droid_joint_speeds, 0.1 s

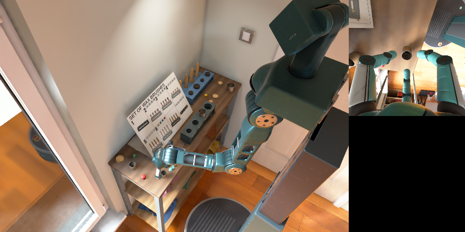R joints -33 -2 99 -30 -71 -129, 392 137 72, 0 0 -100, -96 27 0, 53, tips 0 -35 152, 30 18 153, -30 17 152. Torso joints 841. Base. Camera -23 588 1233, 39 -51 -77, -79 -62 1

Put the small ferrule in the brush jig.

[0.00, 0.00, 0.00, 0.00, 0.00, 0.00, 0.64, 0.000, 0.000, 0.000, 0.000, 0.000, 0.000, 0.000, 0.000, 0.000, 0.000, 0.000, 0.000, 0.00]
